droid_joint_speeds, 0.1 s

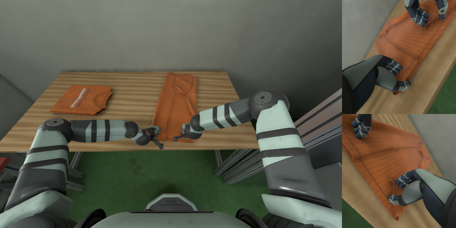R joints 100 15 45 103 40 31 -13, 493 -83 18, -8 -1 -100, 99 9 -8, 35, tips 13 16 104, 18 63 105, 3 63 105, -11 64 102. L joints 80 34 69 108 36 45 -50, 485 83 15, 3 -2 -100, -96 27 -4, 35, tips 13 -16 104, 17 -63 105, 4 -63 105, -11 -64 102. Torso joints 762. Base. Head 0 52. Camera 130 0 688, 61 0 -79, 0 -100 0

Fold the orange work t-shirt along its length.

[-0.01, -0.01, -0.01, -0.01, -0.01, 0.01, 0.00, 0.56, 0.000, 0.000, 0.000, 0.000, 0.000, 0.000, 0.004, 0.010, -0.005, 0.000, 0.000, 0.000, 0.00, 0.00, 0.00, 0.00, 0.00, 0.00, 0.00, 0.57, 0.000, 0.000, 0.000, 0.013, 0.002, 0.007, 0.000, 0.000, 0.000, 0.000, 0.000, 0.000, 0.000, 0.000, 0.000, 0.00, 0.00, 0.00]
